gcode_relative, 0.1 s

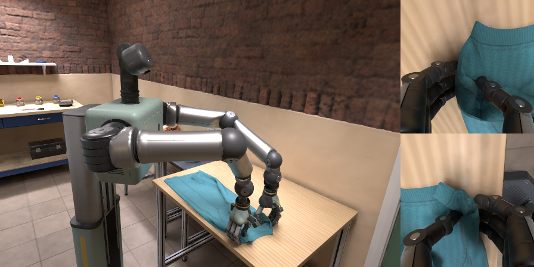R 490 46 17, 0 0 -100, -71 -70 0, 21, tips 0 -19 143, 23 19 146, 0 20 146, -23 20 146. L 618 173 19, 0 0 -100, -94 -34 0, 26, tips 0 22 145, 23 -21 147, 0 -22 147, -23 -22 147. Base. Camera 406 -832 737, -11 95 -30, 99 12 4

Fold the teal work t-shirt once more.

T1 G91 G1 X0.0 Y0.0 Z0.0 A0.0 B0.0 C0.0 S17.0
T1 M100 (thumb) 0.0 5.2 -0.8
T1 M100 (index) 0.0 -3.4 0.1
T1 M100 (middle) 0.0 -2.0 -0.9
T1 M100 (ring) 0.0 -3.4 0.1
T2 G91 G1 X-1.1 Y-0.4 Z1.0 A0.0 B0.0 C0.0 S21.4
T2 M100 (thumb) 0.0 -5.0 -1.9
T2 M100 (index) 0.0 3.9 -1.1
T2 M100 (middle) 0.0 2.9 -1.1
T2 M100 (ring) 0.0 2.1 -1.0
